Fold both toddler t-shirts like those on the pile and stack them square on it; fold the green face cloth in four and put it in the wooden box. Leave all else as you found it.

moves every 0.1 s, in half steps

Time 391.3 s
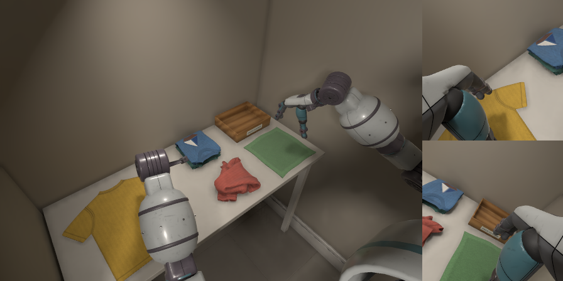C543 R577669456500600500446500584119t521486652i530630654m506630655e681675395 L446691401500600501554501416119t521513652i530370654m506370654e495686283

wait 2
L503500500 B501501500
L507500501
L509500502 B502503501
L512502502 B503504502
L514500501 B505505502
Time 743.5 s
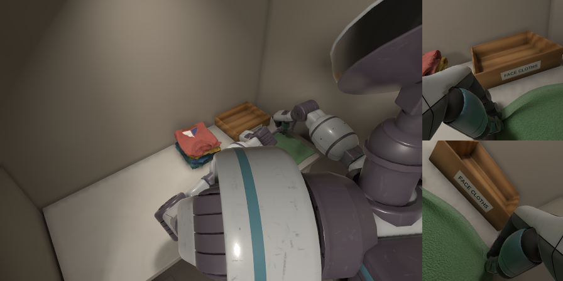C543 R588724511520596519437498577000t521547654i525566655m509554592e643677380 L548724477523595521563502423000t523455654i530437655m508447589e471683362

Rt503528489i506470487 Lm500500496
Rt503529488i505471487m500500496 Lt502469488i502526488m500500496
Rm500500496 L498506500500500502500m500500496
R504496499502500500500m500500496 L498498498501500504500m500500496
R507486495504500503500m500500496 L501490494503500505500m501500496e495496503
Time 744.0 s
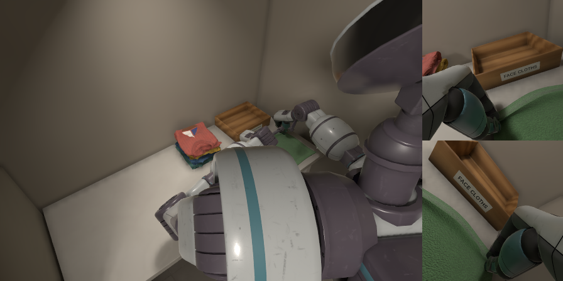C543 R588723511520596520437497577000t522547654i525565655m509554586e644677380 L548723477522595522563503423000t520454654i526437655m508446583e471683362

R510478492505500505500m500500496 L505480493505500505500m501500496
R510472490505500505500m500500496 L508472489505500505500m500499497
R513470486509500508500m500500496 L511468486507500507500
R513468484512500510500m500501497 L513468484510500510500m500498499
R516468479514500513500m500501498 L518468481516500513500
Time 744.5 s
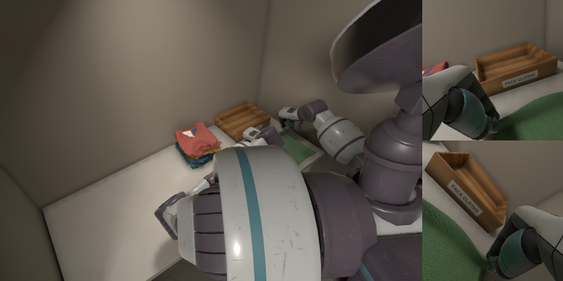C543 R590715508513595527437487577000t522548654i525565655m509555580e650679374 L550715475516594529563513423000t520454654i526437655m509445579e471682362

R519468477516500511500m500501498 L518470479516500513500
R513478484511500508500m500501499 L513480484511500508500
L505492493
hold
hold
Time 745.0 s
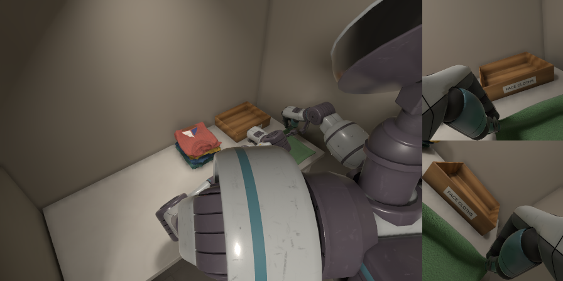C543 R592712506509594533438479576000t522548654i525565655m509556578e654681368 L552712472511593535562521425000t520454654i526437655m509444579e471683361

hold
hold
hold
R502504498 L502502498e497496504
hold
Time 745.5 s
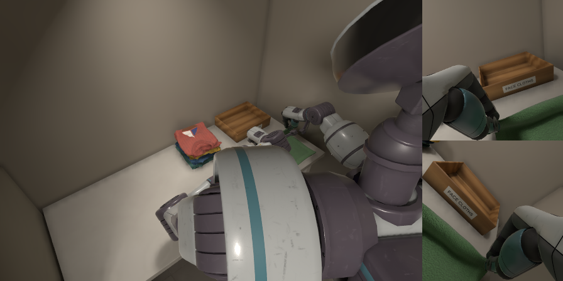C543 R593712506509594533438479576000t522548654i525565655m509556579e654681368 L552712472511593535562521424000t520454654i526437655m509444579e471683361

hold
hold
hold
R508492487507500505500 L510494488507500505500
R519484475514500511500 L521486475514500513500
R529484463518500513500 L529484463517500515500
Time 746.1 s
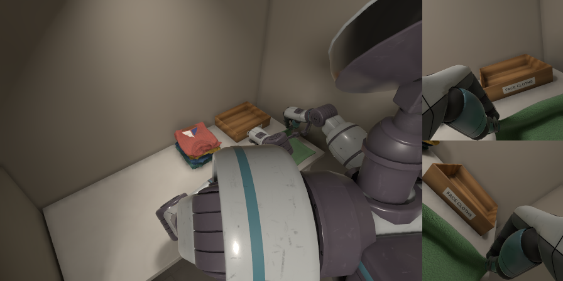C543 R594711504506593537439474575000t522548654i525565655m509556579e657683364 L553711470508592539561526426000t520454654i526437655m509444579e472683361

R532484459519500516500 L534484462517502515500
R534492460519500516500 L532492461518500513500e513508494
R530500461517500515500 L531498463518500513500
R531508463518500513500 L532506461517500515500
R532516461518498513500 L534514460517500515500
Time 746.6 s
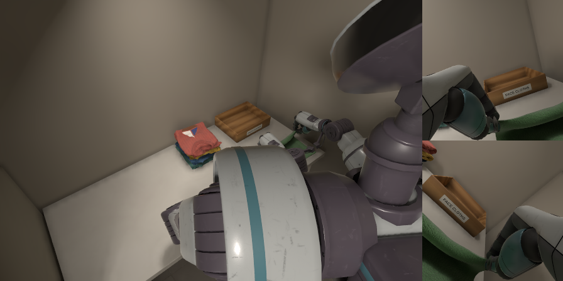C543 R601708496495587550443457570000t521549654i525566655m509556579e667686347 L560708462498586552557543430000t520454654i526437655m509444579e476686359

R534524460518500513500 L532524459517500515500
R532528461517500515500 L531530463518500513500e521514488
R525532466516500513500 L526532468516500513500e520510491
R523530474514500511500 L521530475512500510500
R518530479512500510500 L518530479510500510500
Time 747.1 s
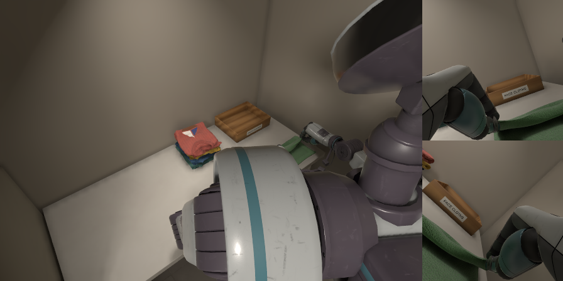C543 R608714487485577563450440562000t521549654i525566655m509556579e676686333 L567714453488576564551561439000t520453654i526437655m509444579e481689356

R516532481511500508500 L516532481511500508500
R513534482511500508500 L513532482511500508500
R509530485509498508500 L509530485509500508500
R507520493507500505500 L506520491505502505500
hold
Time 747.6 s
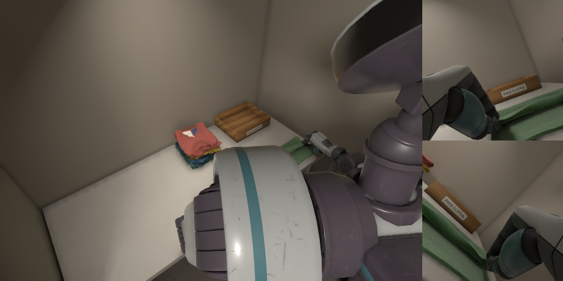C543 R611721483480570569454432556000t521549654i525566655m509556579e683681331 L570721449483569570546568444000t520453654i526437655m509444579e485692353

R498502500500500500500 L500500502500500500500
hold
hold
hold
R503500494498500500500 L503500494498500498500
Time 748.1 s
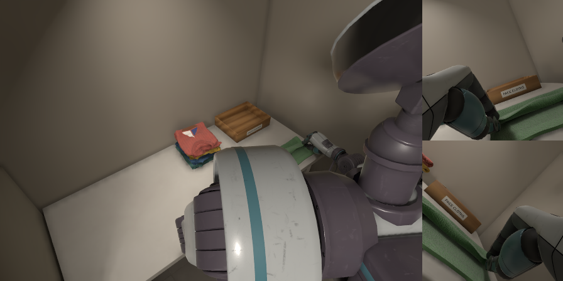C543 R611721483480570569454432556000t521549654i525566655m509556579e683682330 L570721449483569570546568444000t520453654i526437655m509444579e485692353

R506500491494500497500 L508500491494500497500
R508500489495500495500 L510500488495500495500e502500500
R508500489495500495500 L510500488495500495500
R507502493 L505500493496500497500
hold
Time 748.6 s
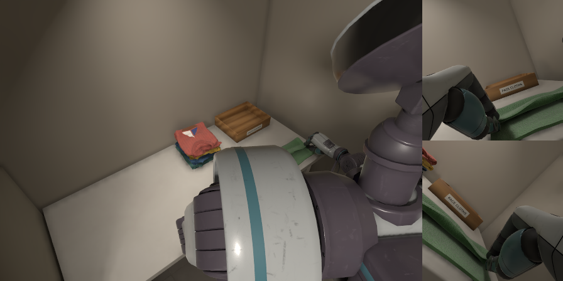C543 R613721481482573566452435559000t521549654i525566655m509556579e683682328 L572721447485572567548565441000t520453654i526437655m509444579e485692353

L500500500
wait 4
R498500500
hold
hold
R500498502
hold
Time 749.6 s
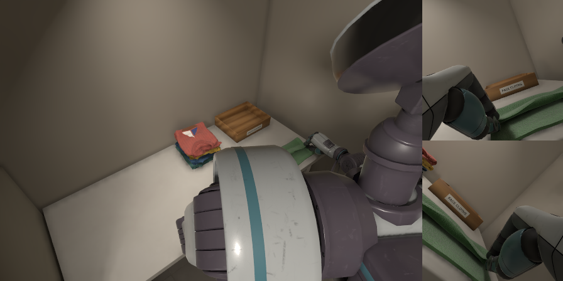C543 R613721481482573566452435559000t521549654i525566655m509556579e683682328 L572721447485572567548565441000t520453654i526437655m509444579e485692353

R500500500
R500500500t503525490i505472488m500500501 L500500502t504473490i504524489
R498498502t502513495i502486494m500499505 L497498504t503485494i502511495m500501505
R495494505t501496499i499504499m500501508 L497496504t502502498i499493499m500502509
R495496505t501488500i499513500m500499512 L495494505t502510500i498488500m499500508
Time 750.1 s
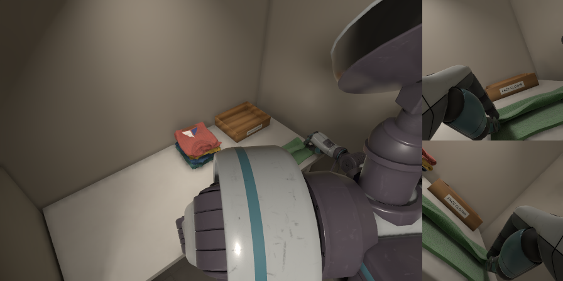C543 R612721481482573566452435559000t520548653i525566655m509555583e682682328 L572721447485572567548565441000t520453653i526435655m509445584e485692353

R497496506t501487500i498515500m500499510 Lt502511500i497483500m499500508
L497496504t501510500m500500506
R498498500t500497500i499504500 Lt500503500i499495500m500500503
Lm500500502
Ri500499500
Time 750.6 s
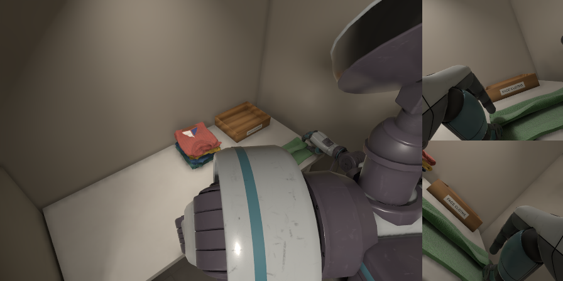C543 R612720482482573566452435559011t521536653i523580655m509554593e682683329 L571720448485572567548565441010t522463653i523420655m509445592e485692353

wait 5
L498500502
hold
hold
hold
R508494489496500497500 L508494489498500498500
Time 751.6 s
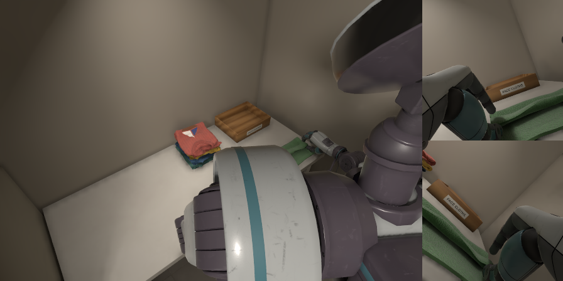C543 R612720482482573566452435559010t522536653i523580655m509554593e682683329 L571720448485572567548565441010t522463653i523420655m508445593e484692353

R516488481495500495500 L516486481494500497500
R517482477495500495500 L519482477495500495500
R513480482495500495500 L515480483495500495500
R508480491491500494500 L510482490491500494500
R500478498489500492500e490508500 L505478497489500492500
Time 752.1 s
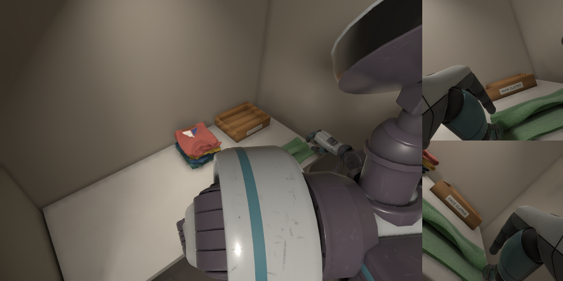C543 R615716477486577562449440562010t522537653i523580655m509554593e683683324 L575716444489576564551560438010t522463653i523420655m508445593e486693352

R496476501486500489500e484510509 L499476504488500490500e497496507
R491474502484500487500e481510517 L497474507484500487500e494494509
R490468508484500487500e482506529 L494470511482500487500e496494509
R486470510482500487500e483504537 L494470513482500487500e497496507
R481470513482500487500e483502548 L488470518482500487500e496494509
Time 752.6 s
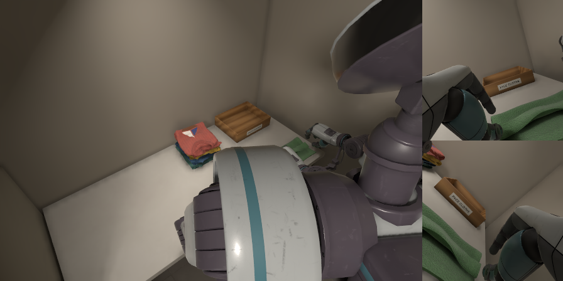C543 R613710478494586551444455569010t522537653i523580655m509554593e679685330 L574710445497585553556545431010t522463653i523420655m508445593e485692353

R479468516484500487500e482498552 L488468522484500487500e495492513
R486478512489500492500 L491480517
L497494507496500497500
R500502498498500500500 L500500500
hold
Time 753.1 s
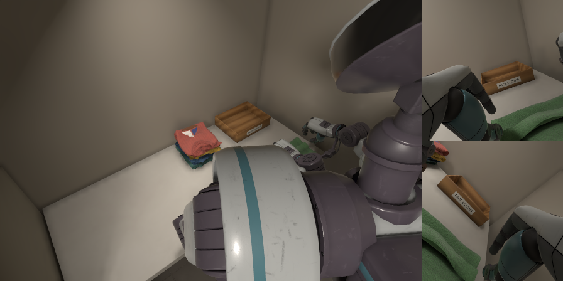C543 R611706480500590544441464572010t522537653i523580655m509554593e677684337 L573706448502589546559536428010t522463653i523420655m508445593e484691355

hold
R487504518494500497500t500503500i501495500 L484504519495500495500t500496500i500502500
R473508536489500492500t500505500i501494500 L471508537489500492500t500495500i501504500
R467510545486500489500i501494500 L461512546486498489500t500495500
R470516541486500487500t500504500i501494500 L464514540486500487500t500495500i501504500e480490507
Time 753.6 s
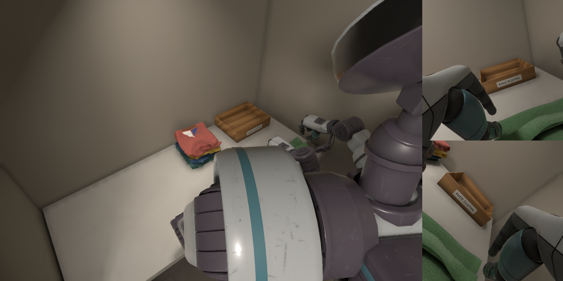C543 R607707485503592539440471574003t522541653i524574655m509554593e672684345 L569707453506591541560529426004t522459653i524423655m508445593e482690356

R477514534486500489500t500504500i501494500 L469514533486500487500t500496500i500504500e480492507
R479514527486500489500t500504500i501494500 L477514526488500490500t500496500e485492505
R487518518486500489500t499504500i500494500 L483518517486500489500t500496500i500504500
R490520512488500490500t499504500 L488518512488500490500t499495500i500504500
R495524507t500505500 L491524504t499495500i500504500
